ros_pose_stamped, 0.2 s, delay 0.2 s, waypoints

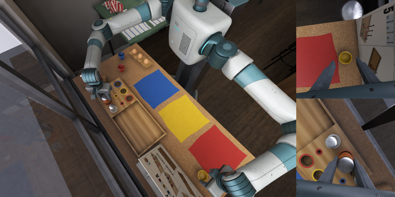R 674 -13 78, 1 0 -100, 80 -60 1, 47. L 415 673 108, 0 0 -100, 99 14 0, 66. Base. Camera 629 463 892, -22 -37 -91, -86 52 -1
right_pose: {position: {x: 0.6740, y: -0.0130, z: 0.0782}, orientation: {x: 0.894, y: 0.448, z: 0.003, w: 0.002}}
right_gripper: {position: 0.0471}
left_pose: {position: {x: 0.4149, y: 0.6726, z: 0.1077}, orientation: {x: 0.654, y: 0.756, z: -0.001, w: 0.002}}
left_gripper: {position: 0.0663}
base: {forward: 0.0000, left: 0.0000, turn_left: 0.000}

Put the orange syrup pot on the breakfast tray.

right_pose: {position: {x: 0.6740, y: -0.0133, z: 0.0756}, orientation: {x: 0.894, y: 0.448, z: 0.000, w: -0.001}}
right_gripper: {position: 0.0442}
left_pose: {position: {x: 0.4152, y: 0.6726, z: 0.1077}, orientation: {x: 0.656, y: 0.755, z: -0.002, w: 0.001}}
